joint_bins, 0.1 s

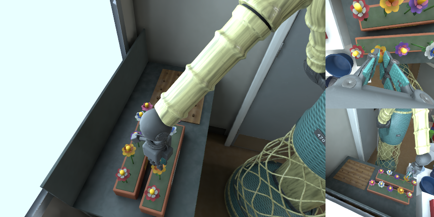R joints 142 -9 9 97 1 -43 60, 768 -72 253, 1 -1 -100, -75 -66 0, 12. Torso joints 638. Base. Camera 808 222 912, -13 -62 -78, -97 22 -2

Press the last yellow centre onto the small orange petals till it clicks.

127 128 128 128 128 129 128 0 128 128 128 128
